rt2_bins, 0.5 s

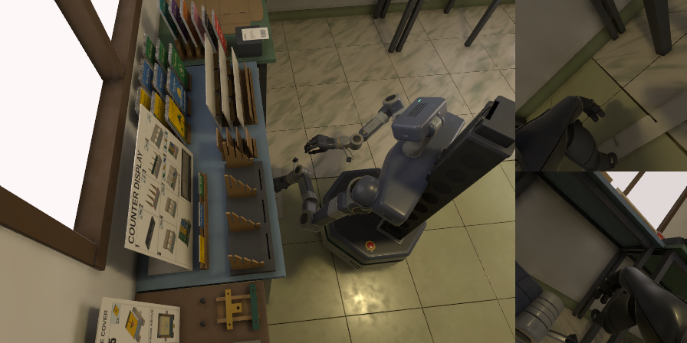R 426 9 403, 56 46 -69, 54 43 72, 16, tips 15 32 124, 24 63 125, 6 62 125, -10 40 66, -21 39 60. L 498 146 109, 0 0 -100, -77 -63 0, 64, tips 15 -7 124, 24 -86 125, 6 -86 125, -10 -40 66, -21 -39 60. Base. Camera 66 843 1750, 32 -37 -87, -78 -63 -1

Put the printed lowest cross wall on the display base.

0 128 128 128 128 128 128 214 128 128 128 128 128 128 128 128 128 128 128 128 128 128 128 128 130 79 125 126 127 85 128 128 128 128 128 128 128 128 128 128 128 128 128 128 128 128 128 128
